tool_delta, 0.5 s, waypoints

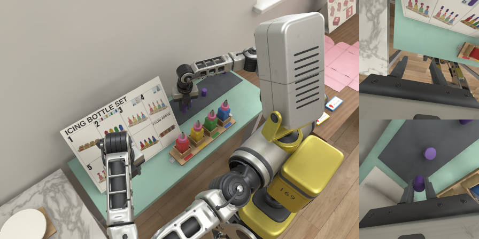R 24 881 755, 0 100 0, 97 0 22, 25. L -161 754 344, -1 100 0, 74 0 67, 57. Base. Camera 947, 0 79 61, 100 0 0

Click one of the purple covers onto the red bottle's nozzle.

R345456383500500487476 L500500500 B500500500
